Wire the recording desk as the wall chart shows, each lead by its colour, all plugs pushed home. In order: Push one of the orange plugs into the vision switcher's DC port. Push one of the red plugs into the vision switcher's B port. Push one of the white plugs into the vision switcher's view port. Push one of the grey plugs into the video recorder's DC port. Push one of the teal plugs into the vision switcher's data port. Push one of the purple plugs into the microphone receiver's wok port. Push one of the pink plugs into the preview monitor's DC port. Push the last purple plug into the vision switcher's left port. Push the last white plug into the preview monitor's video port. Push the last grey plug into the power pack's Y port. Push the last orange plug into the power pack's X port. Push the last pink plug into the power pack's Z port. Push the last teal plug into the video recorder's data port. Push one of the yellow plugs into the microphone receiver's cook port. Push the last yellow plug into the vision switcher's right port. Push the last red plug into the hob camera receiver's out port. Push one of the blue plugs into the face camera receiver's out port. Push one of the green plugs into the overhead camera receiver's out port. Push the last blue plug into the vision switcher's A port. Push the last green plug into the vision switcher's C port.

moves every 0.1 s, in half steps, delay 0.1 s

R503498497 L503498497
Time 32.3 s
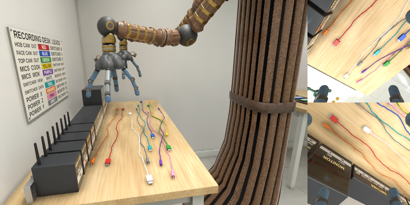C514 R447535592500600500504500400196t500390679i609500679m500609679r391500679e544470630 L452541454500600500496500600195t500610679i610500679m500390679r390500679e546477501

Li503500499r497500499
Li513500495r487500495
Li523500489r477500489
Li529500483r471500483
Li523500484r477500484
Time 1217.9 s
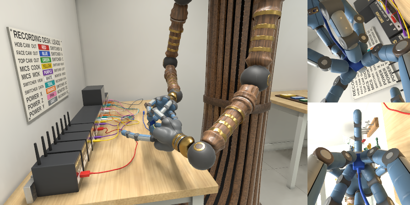C514 R498568432457517411570568479020t500481679i519499679m500520679r481500680e530515590 L494569429444492583508599514019t500520661i616500678m500481662r385500677e602527433

Lt500506500i507500496m500494500r493500497
Lt500507501i516500491m500494500r484500491
Lt500504501i517500490r483500491
Lt500501501i516500489m500498501r484500490
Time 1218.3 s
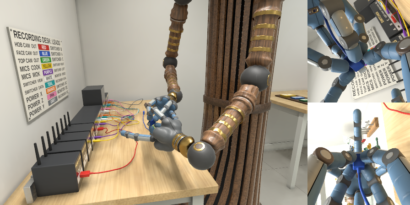C514 R498568432457517411570568479020t500481679i519499679m500520679r481500680e530515590 L493569429444492583508599514029t500525662i622500674m500476662r378500674e602527433

Li515500489r487500491
Li512500491r488500491
L504498498i508500494r491500493
L512500486
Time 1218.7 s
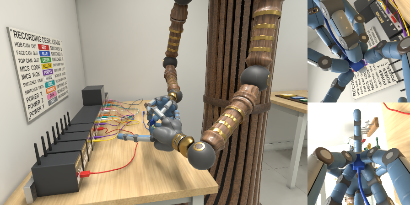C514 R498568432457517411571568479020t500481679i519499679m500520679r481501680e530515590 L494569429444492583508599514033t500526663i644500659m500474663r357500660e602527433

R499498502502500501500 L521502473498500499500i501500499
R490502501508502506500 L529500457496500495500
R482506502515504510500e513504494 L533498443494498491500
R473510501523506513500e504506491 L529496438487496484500
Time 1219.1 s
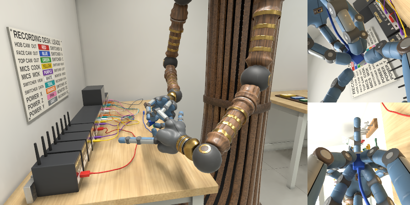C514 R497568432456519412569569481020t500481679i519499679m500520679r481501680e532515590 L497569423444494583509599513032t500526663i645500659m500474663r354500658e602527432

R467512499529508517500e498508484 L524494439482494476500i502500498
R465514498531508518500e493508478 L521494447480492472500
R467516499531508518500 L522498450480490472500
R465516498531508518500 L519502453479488474500i503500497
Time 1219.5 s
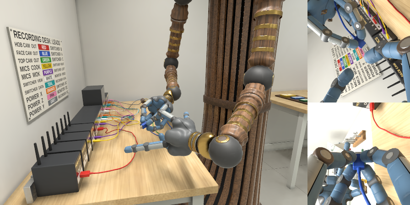C514 R489571432449530419560580492020t500481679i519499679m500520679r481501680e532517587 L503569410441514579525597502032t500526663i644500659m500474663r354500658e605527432

R467514495532508517500 L519504457478488476500
R466514494532510517500 L518508462477486477500
R467516492533508519500 L518510462476486479500
R466516489533508519500 L521512466474486478500
